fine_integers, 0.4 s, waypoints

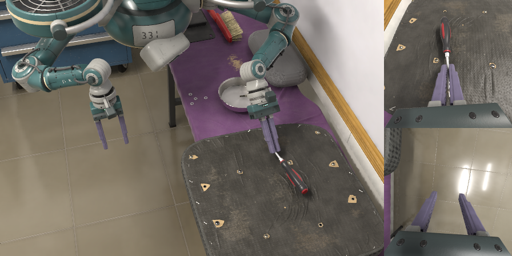R 350 -168 119, 22 6 -97, 4 -100 -6, 49. L 475 269 105, 70 11 -71, 16 -99 0, 5. Camera 1253 -187 1170, -64 17 -75, 25 97 1
35005,-16816,11852,-30604,-553,-3447,4876,47459,26857,10536,-28371,-2317,-11775,470

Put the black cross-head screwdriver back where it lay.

38552,-7872,12466,-30523,-652,-3818,2226,53900,31494,10661,-27895,-3603,-11647,0
